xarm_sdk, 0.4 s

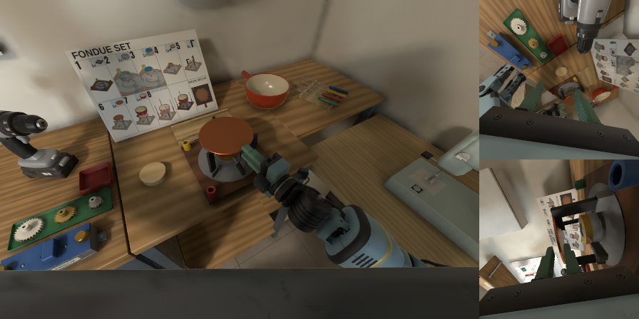R 486 -22 119, 78 63 4, 3 2 -100, 20. L 410 504 332, 20 -42 -88, 92 -23 32, 58. Base. Camera 155 0 495, 63 0 -77, -1 -100 0
right.set_servo_cartesian([485.6, -22.0, 119.1, -87.8, 0.1, -51.2])
right.set_gripper_position(151)
left.set_servo_cartesian([409.9, 504.3, 332.2, 160.3, 20.1, 68.7])
left.set_gripper_position(450)
base.move(0.0, 0.0, 0.0)

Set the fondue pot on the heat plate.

right.set_servo_cartesian([492.1, -63.1, 170.6, -91.7, 9.1, -57.6])
right.set_gripper_position(266)
left.set_servo_cartesian([409.4, 504.0, 332.7, 160.3, 20.0, 68.7])
base.move(0.2, -0.2, 0.0)
